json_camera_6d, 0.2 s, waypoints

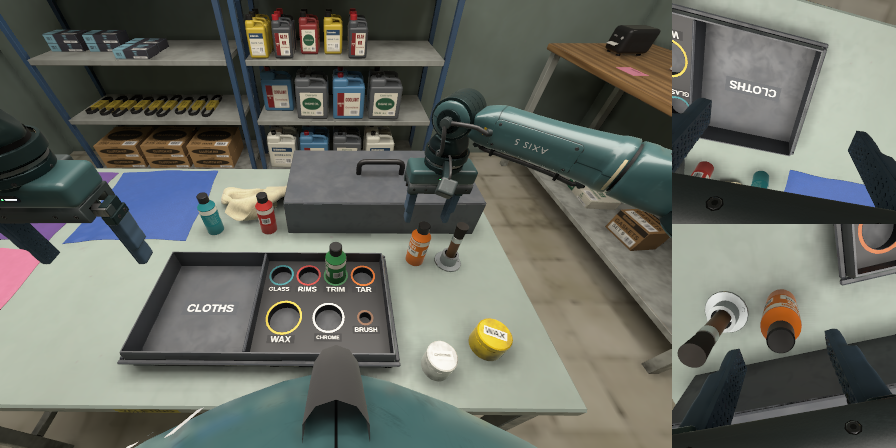R 182 -17 578, -1 71 71, -100 -1 0, 64. L -303 35 359, 0 71 71, -100 0 0, 110. Base. Head 0 45. Camera 539, 0 -71 -71
{"right": {"position": [0.182, -0.017, 0.578], "rotation": [-0.005, 0.709, -0.705, -1.000, -0.009, -0.002], "gripper": 0.064}, "left": {"position": [-0.303, 0.035, 0.359], "rotation": [0.000, 0.708, -0.707, -1.000, 0.001, 0.000], "gripper": 0.110}, "base": [0.000, 0.000, 0.000], "head": [0.000, 0.786]}

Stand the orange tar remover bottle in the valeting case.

{"right": {"position": [0.183, -0.009, 0.587], "rotation": [-0.005, 0.709, -0.705, -1.000, -0.003, 0.004], "gripper": 0.067}, "left": {"position": [-0.303, 0.035, 0.359], "rotation": [0.000, 0.707, -0.707, -1.000, 0.001, 0.000], "gripper": 0.110}, "base": [0.000, 0.000, 0.000], "head": [-0.001, 0.784]}
